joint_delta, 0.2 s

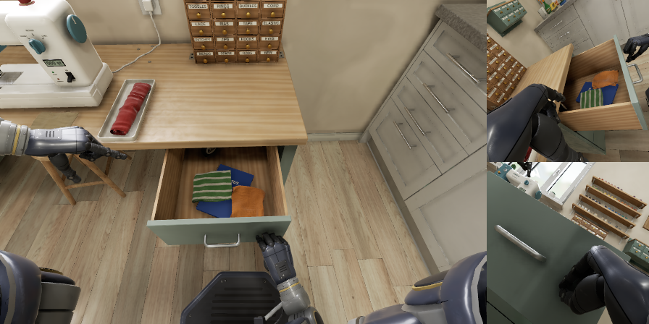R joints 72 -50 -3 84 88 -92 -145, 286 -48 77, 76 32 -57, 53 21 82, 0, tips 14 36 123, 19 46 124, 7 43 68, -10 41 61, -21 40 55. L joints 93 88 -92 93 -48 71 110, 390 350 310, 3 -18 -98, -46 87 -17, 71, tips 15 12 123, 15 -106 124, 7 -44 74, -10 -40 66, -21 -39 60. Torso joints 427. Base. Head 0 55. Camera 102 2 745, 57 0 -82, 0 -100 0

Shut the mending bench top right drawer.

R509503486497498512500500t500504499i500506501m500500501r500500500l500500500 L499500500499500500500501t500499501i500500500m500500500r500500500l499500499
